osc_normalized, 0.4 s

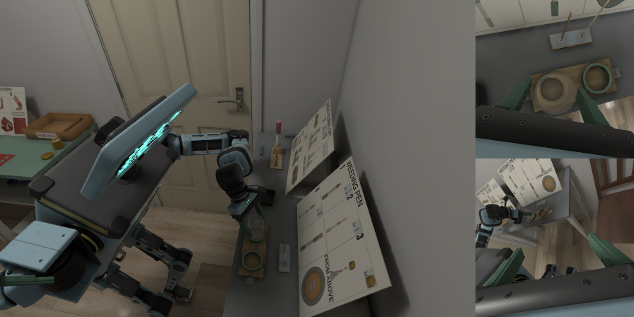R 219 -377 324, 61 49 -62, 29 -87 -40, 110. L 514 75 71, 43 -16 -89, -36 -93 -1, 76. Base. Camera 615 -440 782, -22 75 -62, 97 24 -5

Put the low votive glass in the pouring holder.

[0.000, 0.000, 0.000, 0.000, 0.000, 0.000, -1.00, 0.005, 0.062, 0.314, -0.001, 0.000, 0.014, -0.38, 0.000, 0.000, 0.000]
